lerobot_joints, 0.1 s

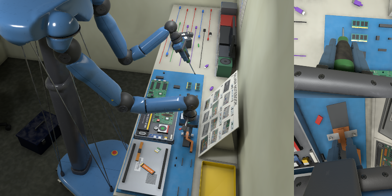R joints -10 31 66 2 -96 -79, 607 -111 47, 0 3 -100, 100 -1 0, 16. L joints 25 13 114 12 -101 152, 542 382 183, 47 -1 -88, -11 -99 -5, 30. Torso joints 750. Base. Camera 618 -1194 1259, -15 73 -67, 98 19 -1
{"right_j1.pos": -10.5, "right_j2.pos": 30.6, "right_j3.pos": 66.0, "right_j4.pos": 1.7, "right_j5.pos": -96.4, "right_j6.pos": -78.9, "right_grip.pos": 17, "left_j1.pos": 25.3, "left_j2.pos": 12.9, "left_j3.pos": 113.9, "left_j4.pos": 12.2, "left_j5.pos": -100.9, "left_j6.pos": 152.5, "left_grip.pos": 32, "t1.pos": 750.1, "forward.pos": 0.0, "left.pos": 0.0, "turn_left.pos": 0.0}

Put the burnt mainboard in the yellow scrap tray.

{"right_j1.pos": -11.5, "right_j2.pos": 28.7, "right_j3.pos": 71.7, "right_j4.pos": 1.5, "right_j5.pos": -100.3, "right_j6.pos": -68.7, "right_grip.pos": 28, "left_j1.pos": 25.3, "left_j2.pos": 12.9, "left_j3.pos": 114.0, "left_j4.pos": 12.2, "left_j5.pos": -101.0, "left_j6.pos": 152.5, "left_grip.pos": 21, "t1.pos": 750.1, "forward.pos": 0.0, "left.pos": -0.1, "turn_left.pos": 0.0}
